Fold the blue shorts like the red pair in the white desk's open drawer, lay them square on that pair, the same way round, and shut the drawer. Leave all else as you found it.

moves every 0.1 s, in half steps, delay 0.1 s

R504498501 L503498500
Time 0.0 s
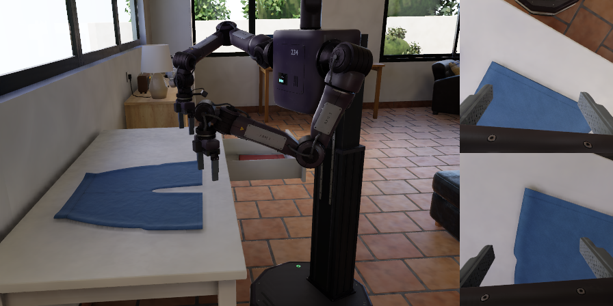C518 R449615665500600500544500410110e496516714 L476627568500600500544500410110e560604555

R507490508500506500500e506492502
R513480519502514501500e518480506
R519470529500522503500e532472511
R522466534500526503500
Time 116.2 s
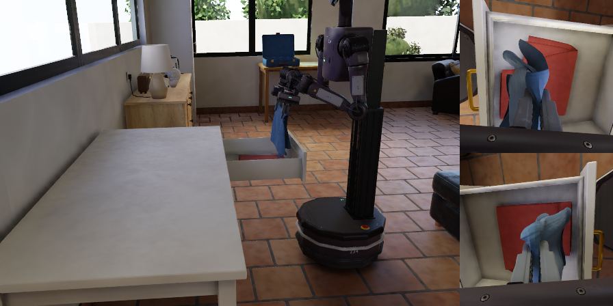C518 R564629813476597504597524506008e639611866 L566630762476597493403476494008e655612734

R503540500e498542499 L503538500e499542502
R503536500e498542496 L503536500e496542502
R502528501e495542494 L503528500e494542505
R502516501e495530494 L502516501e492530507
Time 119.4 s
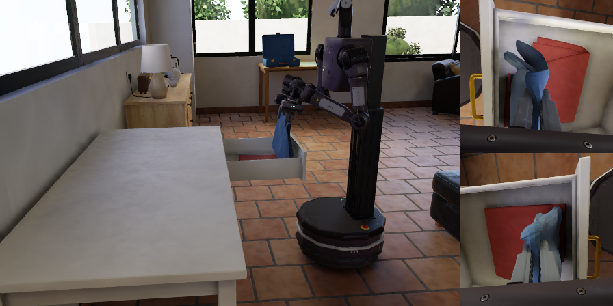C518 R569638813476597504597524506008e641622868 L571638763476597493403476494008e658623733

R507502500 L507500500
R504502501 L504502501
R503504500 L503504500
R503506500 L503508500
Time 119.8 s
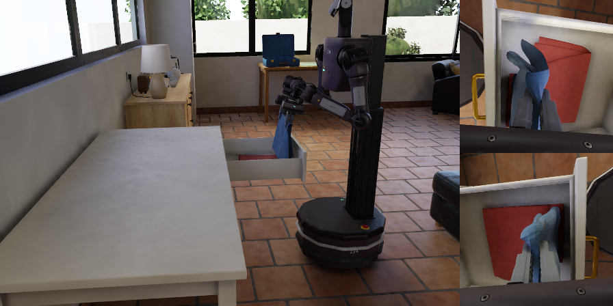C518 R570639813476597504597524506008e642622869 L572638763476597493403476494008e659622732

R502508501 L503510500
R502512501 L503510500
R502514501 L502512501
R503514500 L502514501
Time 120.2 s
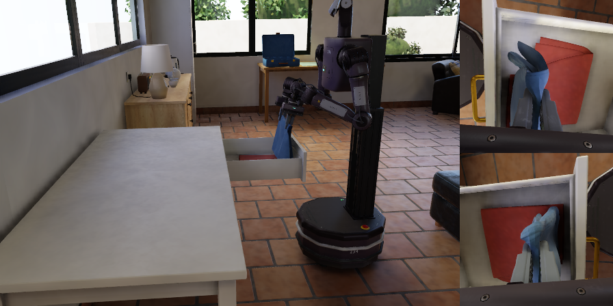C518 R570641813476597504597524506008e643621870 L572641763476597493403476494008e660622731

R500514500 L500516500
R497516500501500498500 L496518499500500497500
R493520500500500497500 L493520500
R488522499500502497500 L491520498500500497500
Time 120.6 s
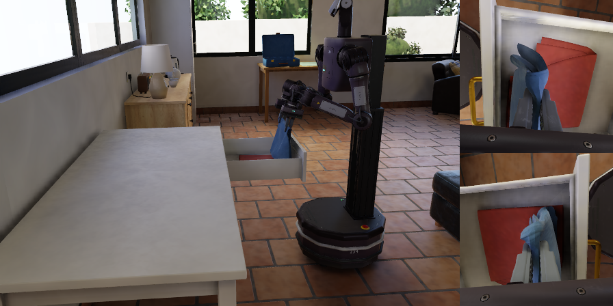C518 R569645813477597504597523506008e643621870 L571645763478597493403477494008e659622730

R488522499 L488522499501500498500
R488522499500500497500 L486522499501500498500
R486524499 L486522499501500496500
R483524500500500497500 L484524498501500496500
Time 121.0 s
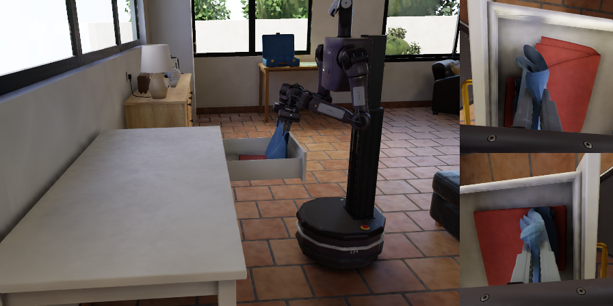C518 R566651813479598504598520506008e643622868 L568651763480598494402480494008e657623732

R478524499501500496500 L480526497500500497500
R477524498501500496500 L477524498500500497500
R474522498501500496500 L474524498501500496500
R474522498 L474522498501500496500
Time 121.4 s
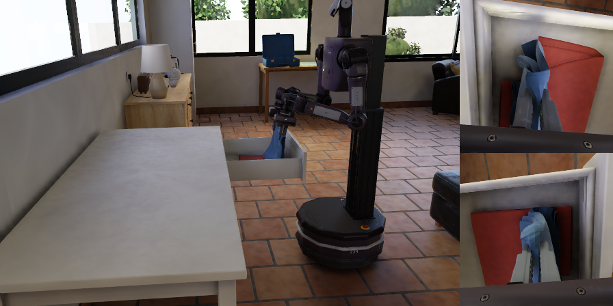C518 R560657813483598505598517506008e640623863 L562657762484598494402483494008e653623734

R474520498500500497500 L474520498501500496500
R474518501500500497500 L474518498500500497500
R474516498501500496500 L474518498500500497500
R472516497501500496500 L472516497501500496500
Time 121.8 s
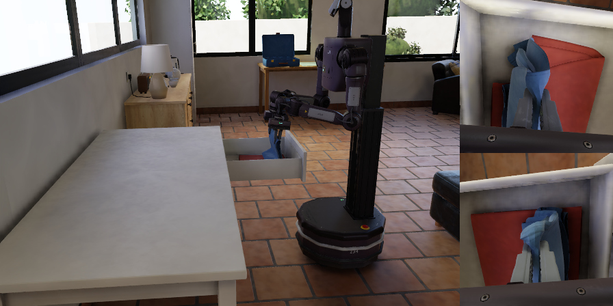C518 R554661812486599505599514506008e636623858 L556661762487599494401486494008e647623736

R471518499500500497500 L472516497501500496500
R470518500500500497500 L471518499500500497500
R470520498501500496500 L470520498500500497500
R468524499501500496500 L468524496501500496500
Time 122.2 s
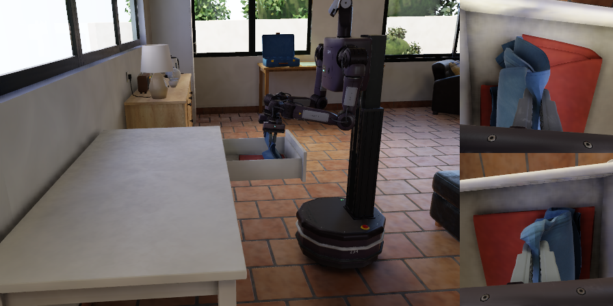C518 R547666812490599505599510506008e631623854 L549666761490599494401490494008e640623739

R467526498499500494500 L467528498500500493500
R467528498499500494500 L467528498499500494500
R467528498501500496500 L467528498501500496500
R468528499501500496500 L468528496501500496500
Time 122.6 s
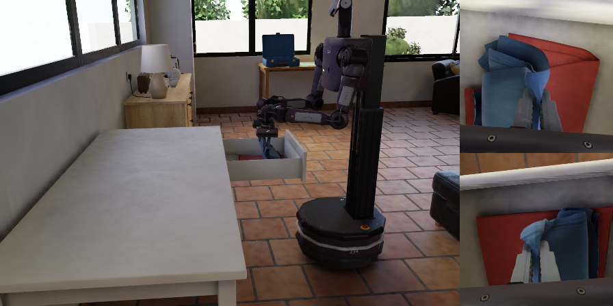C518 R539672811494600505600506506008e623622850 L542672761495600495400495494008e631622740

R470528500499500494500 L470526498501500496500
R471526499499500494500 L471526499499500494500
R474524498502500494500 L472524497499498494500
R474524498502502494500 L472524497501498496500
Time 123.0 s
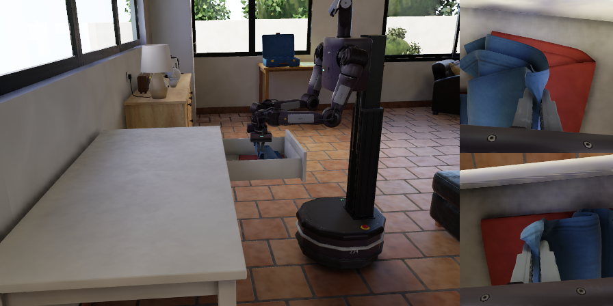C518 R533679811499600506600501506008e616619846 L535679761500600494400499493008e622619741

R476522499499502494500 L475522497502500494500
R476522499499500494500 L477522498500500493500
R478520499501500496500 L480520497499500494500
R481516499501500496500 L481518499501500496500
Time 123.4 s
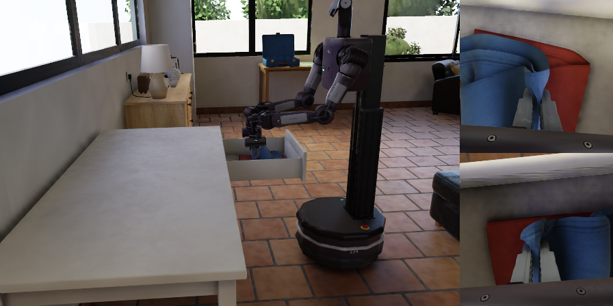C518 R527684811503600506600496506008e608616843 L529684760505600495400504493008e614615742

R483516500 L484514498
R484514501500500497500 L484514498500500497500
R484512501 L486514499
R486512499 L486510499
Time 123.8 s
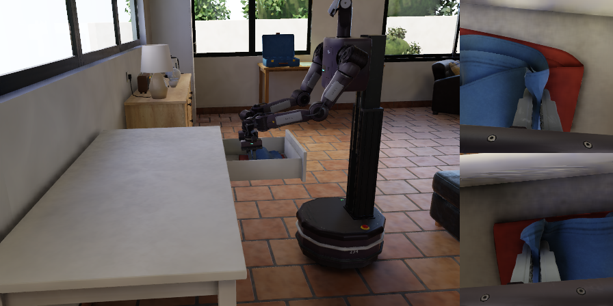C518 R523688810506600506600494506008e602612841 L525688760507600495400507493008e607611743

R487512501501500498500 L487510498501500498500
R490508500 L488510496
R490508500500500497500 L490510497
R492510501 L491508498498500499500
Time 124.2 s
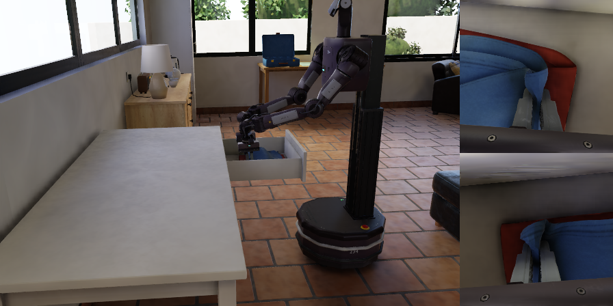C518 R520690810508599506599491506009e596608839 L522690760508600496401508494008e602607744

hold
hold
hold
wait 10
L503502500
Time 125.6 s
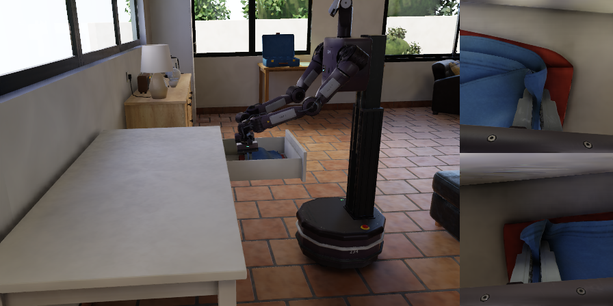C518 R519690810509599506599491506009e595607838 L521691760509599495401509494008e600606744

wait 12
R500504503500500503500 L500498500
R498504503 L498496499500500503500
R496502502499500504500 L497496500
R496502502499500504508 L498498499500500503509
R499504502501500506500 L497498500499500504500
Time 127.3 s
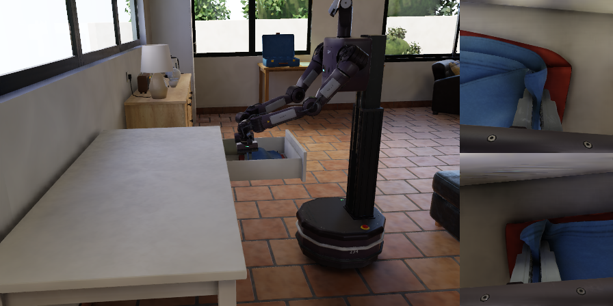C518 R518690810507600505600493506009e595607839 L521690760508600496400508494008e600606744

R500504503502500504510 L500500500499500504510
R500504503500500503507 L500500500499500502507
R499504502499500504514 L498500499499500502515
R496502502498500506500 L497498500499500504500
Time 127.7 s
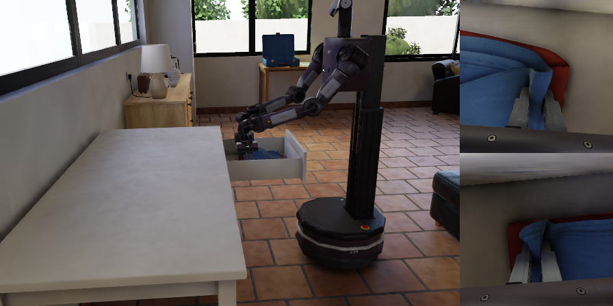C518 R518691810505600506600495506019e595608839 L520690760506600495400505494018e600606744

R497498500500500507512 L497496500500500507512
R494496501500500507500 L496496499500500507500
R493498500500500507522 L494498498500500507508
R493498500500500507500 L491498498500500507500
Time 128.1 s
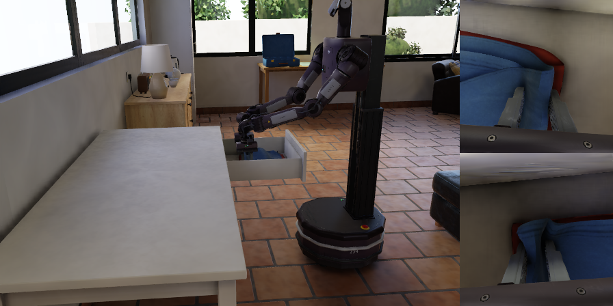C518 R516690810501600505600499506036e596609840 L519690760501600495400501494037e602608743

R493496500500500507508 L493496500500500507508
R493494500500500507500 L492494501500500507500
R493496500500500507500 L493496500500500507500
R490494500500500507500 L493494500500500507500
